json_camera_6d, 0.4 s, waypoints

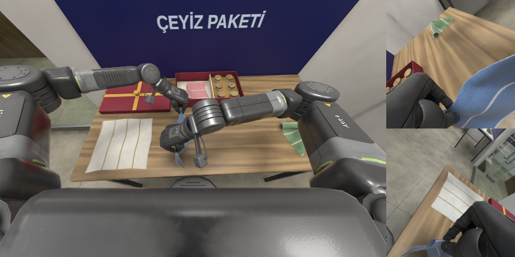R -68 80 478, 0 49 87, -100 -1 1, 0, tips 15 39 125, 17 51 126, 6 45 63, -10 43 56, -22 42 51. L -59 -82 622, 0 52 85, -100 -2 1, 0, tips 15 -40 125, 16 -53 126, 7 -45 62, -10 -43 56, -22 -42 51. Base. Head 0 60. Camera 616, 0 -49 -87
{"right": {"position": [-0.068, 0.080, 0.478], "rotation": [-0.014, 0.872, -0.489, -1.000, -0.012, 0.008], "gripper": 0.000, "thumb": [0.015, 0.039, 0.125], "index": [0.017, 0.051, 0.126], "middle": [0.006, 0.045, 0.063], "ring": [-0.010, 0.043, 0.056], "little": [-0.022, 0.042, 0.051]}, "left": {"position": [-0.059, -0.082, 0.622], "rotation": [-0.020, 0.854, -0.520, -1.000, -0.017, 0.011], "gripper": 0.000, "thumb": [0.015, -0.040, 0.125], "index": [0.016, -0.053, 0.126], "middle": [0.007, -0.045, 0.062], "ring": [-0.010, -0.043, 0.056], "little": [-0.022, -0.042, 0.051]}, "base": [0.000, 0.000, 0.000], "head": [0.000, 1.046]}

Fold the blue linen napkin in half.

{"right": {"position": [-0.068, 0.079, 0.478], "rotation": [-0.014, 0.872, -0.488, -1.000, -0.012, 0.008], "gripper": 0.000, "thumb": [0.017, 0.061, 0.116], "index": [0.020, 0.030, 0.116], "middle": [0.006, 0.045, 0.063], "ring": [-0.010, 0.043, 0.056], "little": [-0.022, 0.042, 0.051]}, "left": {"position": [-0.061, -0.113, 0.602], "rotation": [-0.021, 0.868, -0.495, -1.000, -0.017, 0.011], "gripper": 0.000, "thumb": [0.018, -0.063, 0.115], "index": [0.021, -0.029, 0.115], "middle": [0.007, -0.045, 0.063], "ring": [-0.010, -0.042, 0.056], "little": [-0.021, -0.041, 0.052]}, "base": [0.000, 0.000, 0.000], "head": [0.000, 1.046]}
